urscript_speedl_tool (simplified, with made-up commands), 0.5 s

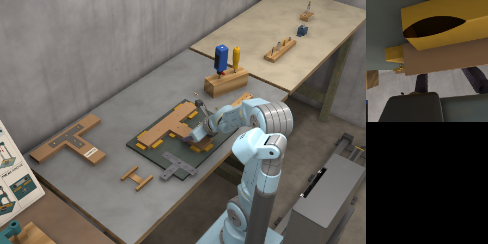R 59 1087 1179, -55 70 45, -63 1 -78, 57. Base. Camera 1107, 1 66 75, 100 -1 0

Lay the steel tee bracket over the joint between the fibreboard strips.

speedl(in_tool([-0.002, -0.005, -0.001, 0.00, -0.01, 0.00]), a=5)
rq_move(16)
set_base([0.000, 0.000, 0.000])
